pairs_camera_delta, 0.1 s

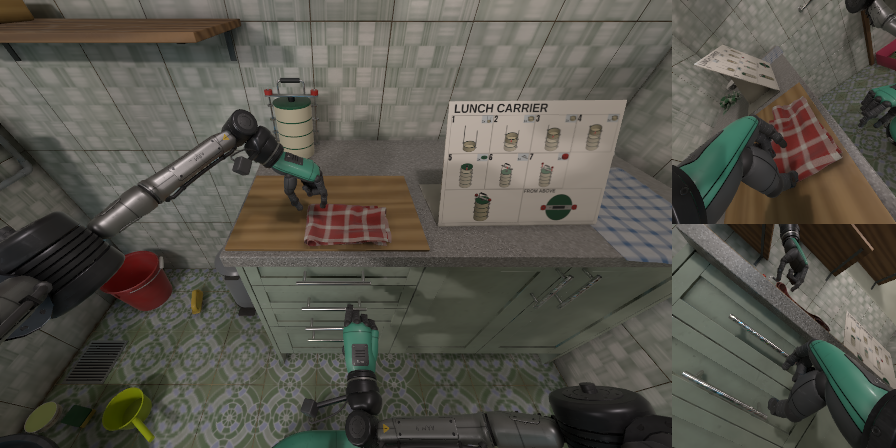R 36 244 616, 0 -8 100, 0 -100 -8, 31, tips 15 15 125, 15 78 125, 6 43 74, -10 40 66, -21 39 60. L -61 -47 592, 12 72 69, -99 12 4, 25, tips 14 -20 124, 15 -75 127, 7 -44 74, -10 -41 64, -22 -41 58. Base. Head 0 40. Camera 1363, 0 -72 -69

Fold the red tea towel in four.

R: thumb thumb_x=+0 thumb_y=+1 thumb_z=+0 index index_x=+0 index_y=+0 index_z=+0 middle middle_x=+0 middle_y=+0 middle_z=+0 ring ring_x=+0 ring_y=+0 ring_z=+0 little little_x=+0 little_y=+0 little_z=+0 | L: position x=-1 y=+6 z=+6 rotation rx=+0.0 ry=-0.3 rz=+0.3 grip=-1 thumb thumb_x=+0 thumb_y=-1 thumb_z=+0 index index_x=+0 index_y=+1 index_z=+0 middle middle_x=+0 middle_y=+0 middle_z=-1 ring ring_x=+0 ring_y=+0 ring_z=+1 little little_x=+0 little_y=+0 little_z=+1 | base forward=+0 left=+0 turn_left=+0.0 | head pan=-0.1 tilt=+0.0
